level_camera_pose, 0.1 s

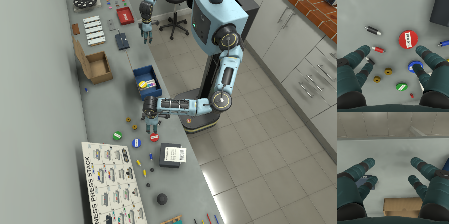R -175 894 1050, -13 99 -4, 33 0 -94, 59, tips 18 -37 131, 19 38 131, -19 37 131, -19 -37 131. L -102 916 384, -4 100 0, -5 0 -100, 75, tips 19 46 131, 19 -46 131, -19 -46 131, -19 46 131. Base. Camera 1883, -2 89 45, 100 2 0
R456723513487599496533500406059t500500500i500500500m500500500r500500500 L474729346496600500495500400075t500500500i500500500m500500500r500500500 B500500500

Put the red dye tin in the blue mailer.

Rt500501500m500501500 L474735336500600500481500402076
